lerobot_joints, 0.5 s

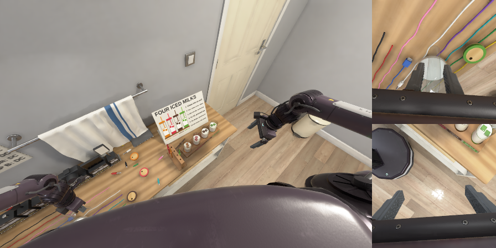R joints 45 89 -65 103 -62 8 33, 387 -419 301, 9 25 -96, 94 -34 0, 110. L joints 57 77 -114 86 -47 -9 70, 237 518 116, -21 12 -97, -50 -87 0, 34. Torso joints 943. Base. Camera 125 -13 883, 57 -10 -82, -18 -98 0
{"right_j1.pos": 44.6, "right_j2.pos": 89.4, "right_j3.pos": -64.6, "right_j4.pos": 102.8, "right_j5.pos": -62.3, "right_j6.pos": 8.1, "right_j7.pos": 32.9, "right_grip.pos": 100, "left_j1.pos": 57.4, "left_j2.pos": 76.8, "left_j3.pos": -114.2, "left_j4.pos": 85.8, "left_j5.pos": -46.7, "left_j6.pos": -8.6, "left_j7.pos": 70.2, "left_grip.pos": 30, "t1.pos": 942.7, "forward.pos": 0.0, "left.pos": 0.0, "turn_left.pos": 0.0}

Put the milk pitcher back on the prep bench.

{"right_j1.pos": 44.6, "right_j2.pos": 89.3, "right_j3.pos": -64.6, "right_j4.pos": 102.8, "right_j5.pos": -62.3, "right_j6.pos": 8.1, "right_j7.pos": 32.8, "right_grip.pos": 100, "left_j1.pos": 57.4, "left_j2.pos": 76.9, "left_j3.pos": -114.1, "left_j4.pos": 85.8, "left_j5.pos": -46.8, "left_j6.pos": -8.6, "left_j7.pos": 70.1, "left_grip.pos": 0, "t1.pos": 942.7, "forward.pos": 0.0, "left.pos": 0.0, "turn_left.pos": 0.0}
